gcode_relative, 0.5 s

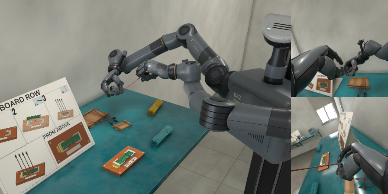R 416 -483 161, -16 82 -56, 99 11 -11, 0, tips 17 38 107, 24 52 109, 6 45 66, -13 42 59. L 336 -425 262, 36 -61 -70, -72 30 -63, 5, tips 17 -31 124, 25 -62 125, 6 -44 75, -13 -40 67. Camera 934 705 764, -44 -79 -42, -89 46 5

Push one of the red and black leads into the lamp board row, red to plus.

T1 G91 G1 X0.1 Y0.1 Z0.0
T2 G91 G1 X2.3 Y-1.4 Z-2.9 A0.1 B0.1 C0.1 S5.4
